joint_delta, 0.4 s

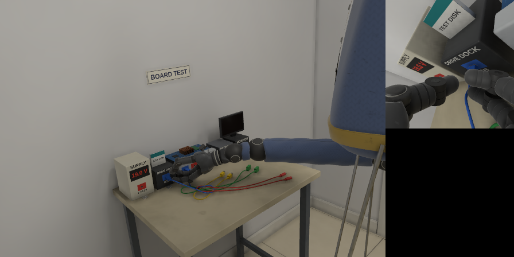R joints -1 18 -12 97 -22 -11 168, 814 -132 83, 83 50 -26, 6 -54 -84, 9, tips 0 0 170, 15 27 160, -15 37 178. Torso joints 915. Base. Camera 53 648 585, 60 -74 -29, -79 -60 -10

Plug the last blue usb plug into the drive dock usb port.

R506474535490463492478501t500500500i500500500m500500500 B500500500
